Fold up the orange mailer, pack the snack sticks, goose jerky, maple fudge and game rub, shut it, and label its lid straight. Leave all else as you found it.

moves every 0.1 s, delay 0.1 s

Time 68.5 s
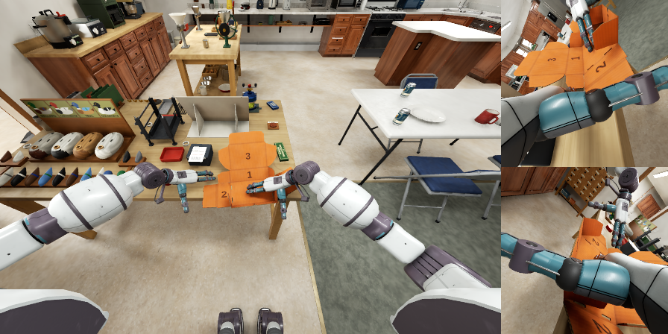C550 R527682362499597523400498507119t654511555i533675623m506673640e627627266 L427680372485594530410500456119t654489555i538327625m506328641e351597257 E500550

Rm505485509 L533501522501523500500
Rm504486508 L526501491500516500500e504499511
Rm503487508 L517501466500506500500
Rm502485509 L511501453
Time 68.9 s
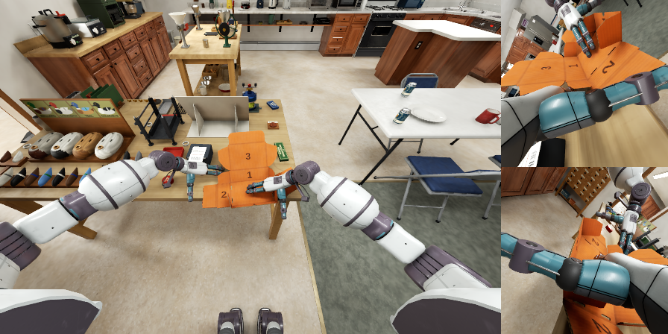C550 R527683361499597523400497506119t654511555i533675623m507673639e627627265 L439680379493594533402500479119t654489555i537327625m506328641e356600267 E500550

Rm502484510 L513501453
Rm502483511 L518501462
Rm503485510 L525501474
Rm503486510 L531501489i501499498
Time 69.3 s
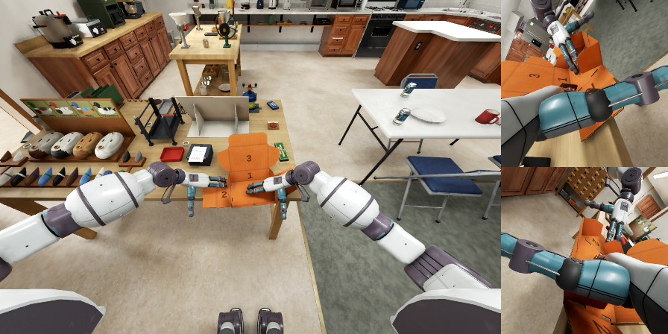C550 R527682362499597523400498506119t654511555i533675623m505673640e627627266 L445680363493594534402500479119t654489555i537328626m506328641e353599260 E500550

Rm504487509 L531501500
Rm505488509 L527501507m501497497
Rm505487510 L520501509m501495496
Rm505487510 L510501507m501494495
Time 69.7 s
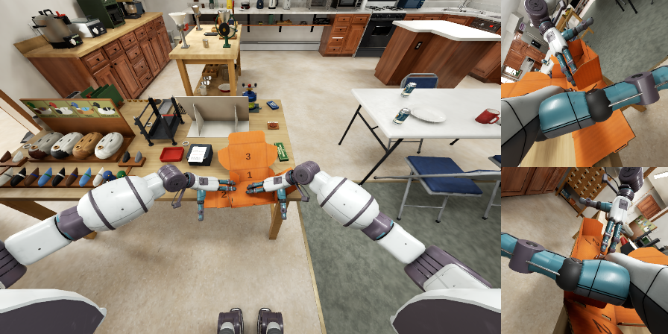C550 R527682362499597523400498506119t654511555i533675623m506674640e627627266 L456680362493594534402500479119t654489555i538330628m506328641e358605264 E500550

Rm505485510
Rm505484510 Lm499499499
Rm505486509 Lm498503503
Rm504487508 Lm497507506
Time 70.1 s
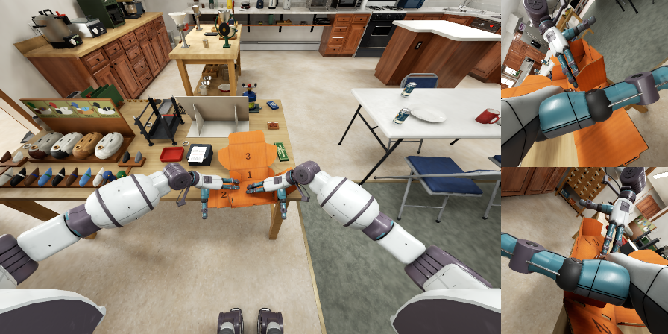C550 R527682362499597523400497507119t654511555i533675623m506673641e627627266 L458680363493594534402500479119t654489555i538330628m507324637e359605264 E500550

Rm504488507 Lm497511508
Lm498511508
Rm503486508 L500502502m500507505
Rm503485510 Lm502499500
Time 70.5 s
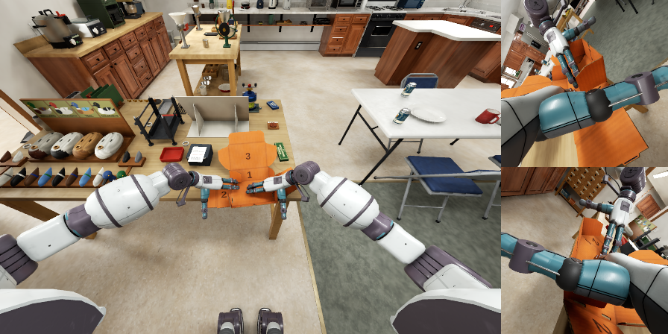C550 R527683362499597523400497507119t654511555i533675623m506674639e627627266 L458680363493594534402500479119t654489555i538330628m504334645e358605264 E500550

Rm503484511 Lm503491493
Rm503486510 Lm504488490
Rm503487510 Lm503490491
Lm502491491
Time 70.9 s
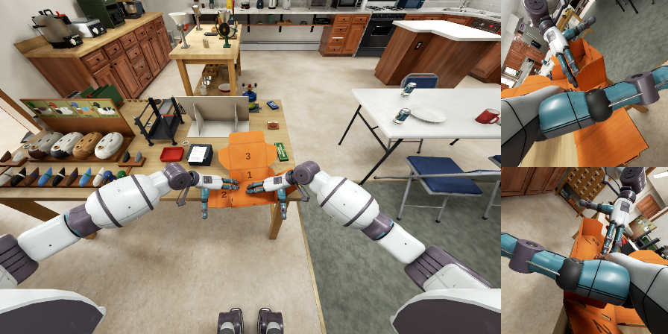C550 R527682362499597523400498507119t654511555i533675623m506673639e627627266 L458680363493594534402500479119t654489555i538330628m508326639e359605264 E500550

Rm504487510 L498501500m498495496
Rm504485510 L490500493m495502502
Rm504483510 L479497485m493510510
Rm504484510 L466488482m493512510
